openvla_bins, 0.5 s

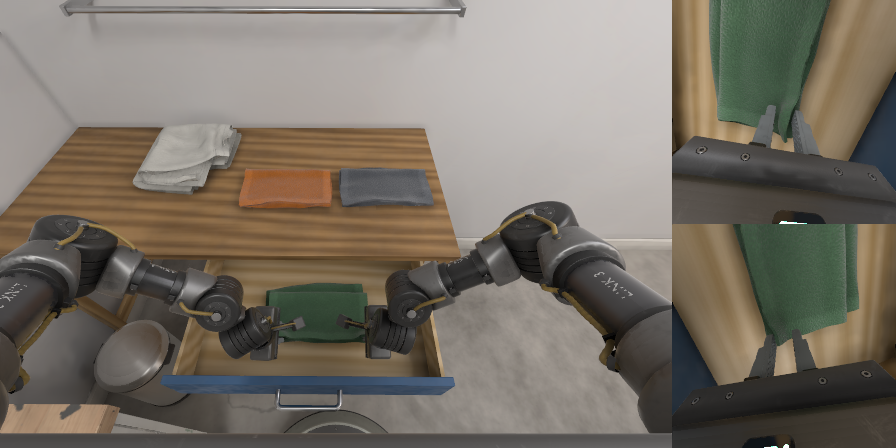R 79 273 776, -13 34 93, 1 -94 34, 24. L -143 275 775, 14 33 93, -1 94 -33, 24. Base. Head 0 52. Camera 1520, 0 -61 -79

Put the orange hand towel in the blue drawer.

128 123 118 128 127 129 69 128 122 118 128 128 128 70 128 128 128 128 128
